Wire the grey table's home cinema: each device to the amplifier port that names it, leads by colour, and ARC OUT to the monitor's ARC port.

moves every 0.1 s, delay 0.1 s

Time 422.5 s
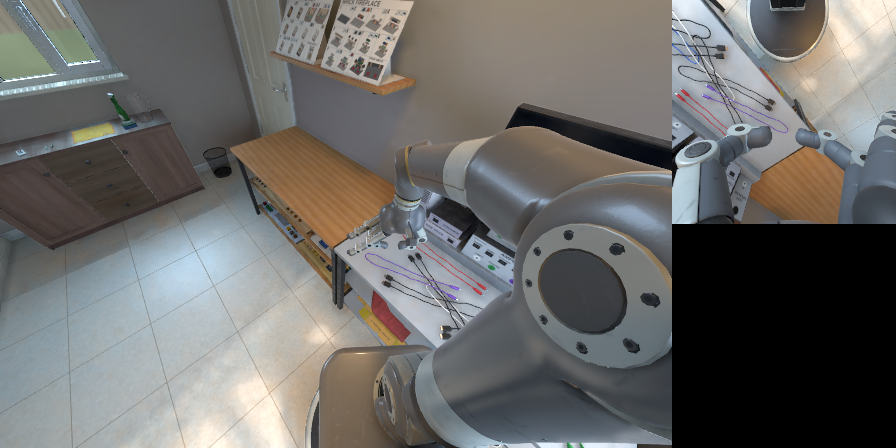C547 R542631351500600500400500505028t500473658i530624658m500525660r470624658e539520261

B500500423
B500500421
B500500420
B500500421
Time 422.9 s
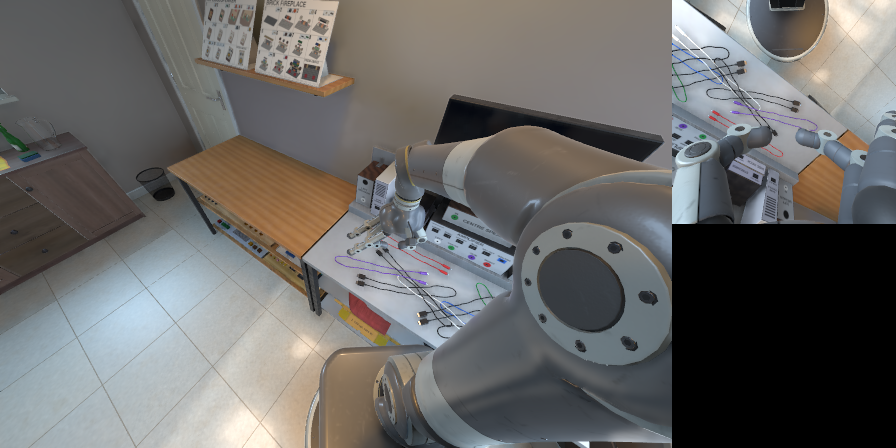C547 R542631351500600500400500505028t500473658i530624658m500525660r470624658e539520261

B500500422
B500500424
B500500427
B500500432
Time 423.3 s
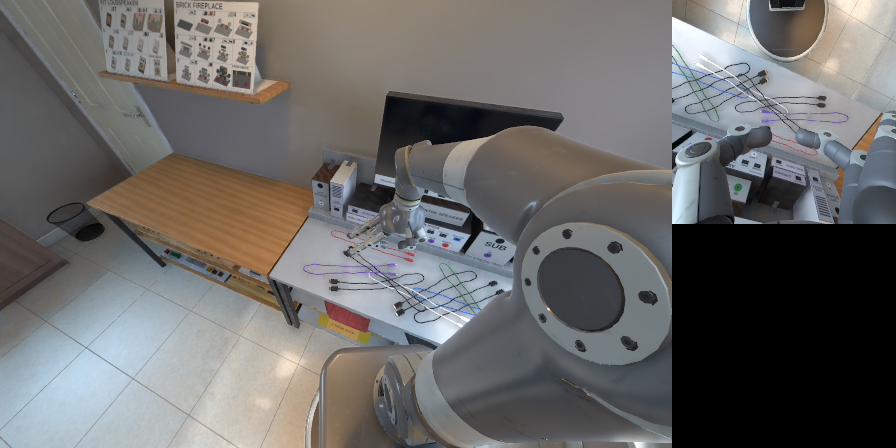C547 R542631351500600500400500505028t500473658i530624658m500525660r470624658e539520261

B500500438
B500500444
B500500450
B500500458
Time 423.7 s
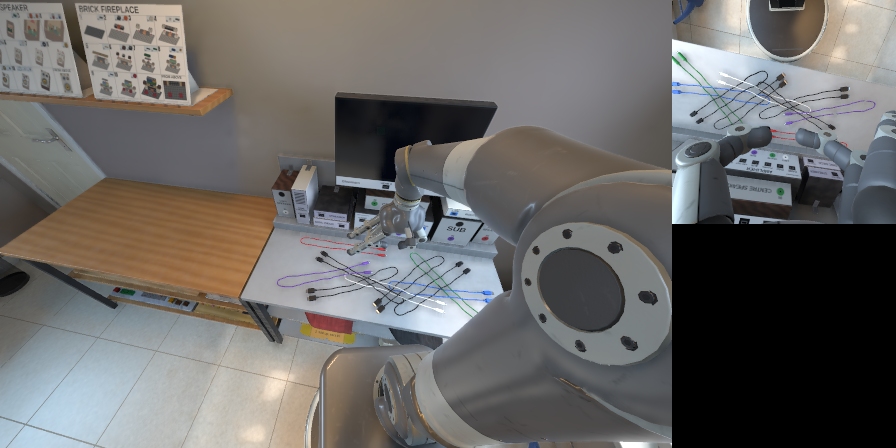C547 R542631351500600500400500505028t500473658i530624658m500525660r470624658e539520261

B500500466
B500500474
R499499500 B500500483
R499499500500499500500 B500500492
